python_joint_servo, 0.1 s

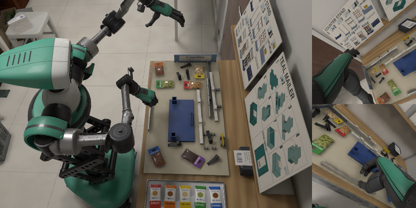R joints 96 2 -97 104 -127 91 -76, 398 142 909, -3 1 -100, 100 0 -3, 19, tips 14 30 124, 24 64 125, 6 64 125, -10 40 66, -22 39 59. L joints 102 59 -43 94 74 -109 26, 493 336 1255, 0 1 -100, -100 0 0, 96, tips 15 36 106, 21 -130 107, 4 -130 108, -13 -131 105, -30 -122 87. Torso joints 240. Base. Camera 575 -680 2079, -10 57 -82, 100 6 -7
right.servo_j([1.681, 0.028, -1.701, 1.811, -2.225, 1.585, -1.322])
right.gripper.move(0.019)
right.move_thumb(0.014, 0.030, 0.124)
right.move_index(0.024, 0.064, 0.125)
right.move_middle(0.006, 0.064, 0.125)
right.move_ring(-0.010, 0.040, 0.066)
right.move_little(-0.022, 0.039, 0.059)
left.servo_j([1.786, 1.023, -0.753, 1.640, 1.291, -1.905, 0.447])
left.gripper.move(0.096)
left.move_thumb(0.015, 0.036, 0.106)
left.move_index(0.021, -0.130, 0.107)
left.move_middle(0.004, -0.130, 0.108)
left.move_ring(-0.013, -0.131, 0.105)
left.move_little(-0.030, -0.122, 0.087)
torso.move(0.240)
base.move(0.000, 0.000, 0.000)

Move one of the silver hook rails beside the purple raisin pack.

right.servo_j([1.649, -0.018, -1.755, 1.780, -2.278, 1.565, -1.276])
right.gripper.move(0.020)
right.move_thumb(0.015, 0.030, 0.124)
right.move_index(0.024, 0.064, 0.126)
right.move_middle(0.006, 0.065, 0.126)
right.move_little(-0.021, 0.039, 0.060)
left.move_thumb(0.014, 0.036, 0.106)
left.move_index(0.021, -0.130, 0.106)
left.move_ring(-0.013, -0.131, 0.104)
left.move_little(-0.030, -0.124, 0.084)
